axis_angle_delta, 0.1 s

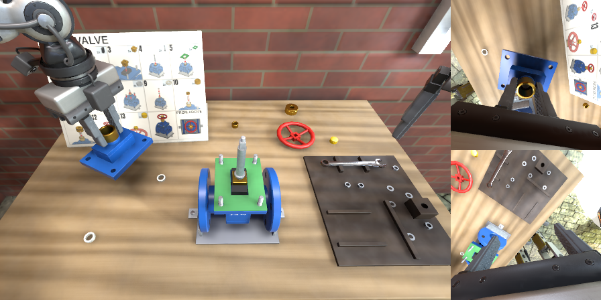R 300 -284 274, 0 0 -100, -65 -76 0, 101. L 423 229 181, 0 0 -100, 90 -43 0, 32. Base. Head 0 49. Camera 119 0 476, 66 0 -75, 0 -100 0

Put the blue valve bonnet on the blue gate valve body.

right position: -0.1 0.0 0.0; rotation: 0.80 -0.60 0.03 0.1
left position: -1.3 -4.1 4.6; rotation: 0.00 -0.09 1.00 5.5; gripper: 2.2
